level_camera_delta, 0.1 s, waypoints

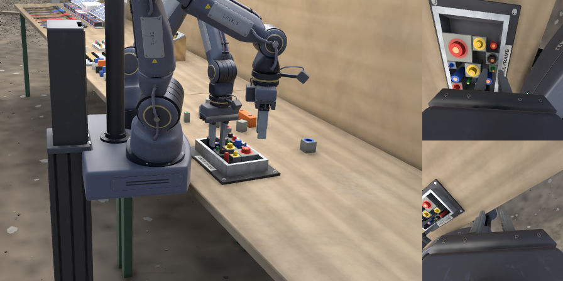R 146 452 1279, 0 100 0, -3 0 -100, 33. L 49 608 1601, -1 100 -1, -90 -2 -44, 23. Base. Camera 1534, 2 35 94, 100 -5 0

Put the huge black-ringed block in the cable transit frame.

R500500500 L500483531500487500540 B500500499
